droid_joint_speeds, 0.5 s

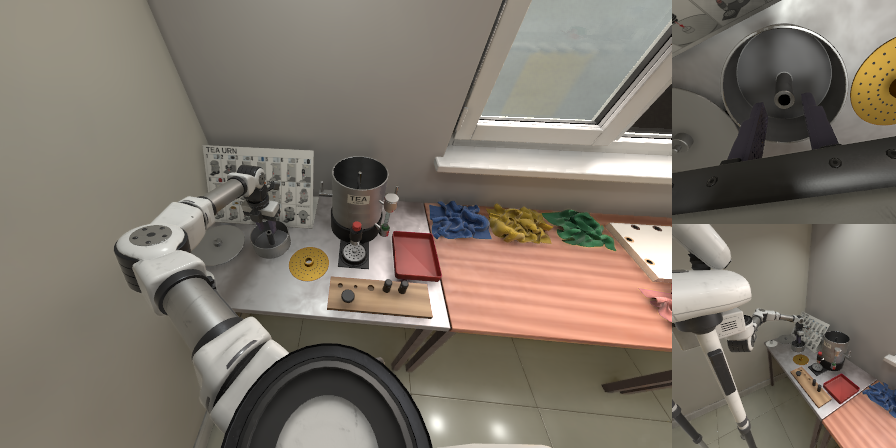R joints -51 89 108 70 84 73 2, 830 191 92, 0 0 -100, -34 -94 0, 36. Torso joints 673. Base. Camera 248 -6 742, 67 -5 -74, -8 -100 0

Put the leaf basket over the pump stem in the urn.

[0.04, -0.09, 0.05, -0.08, 0.05, -0.08, 0.02, 0.67, 0.000, 0.000, 0.000, 0.000]
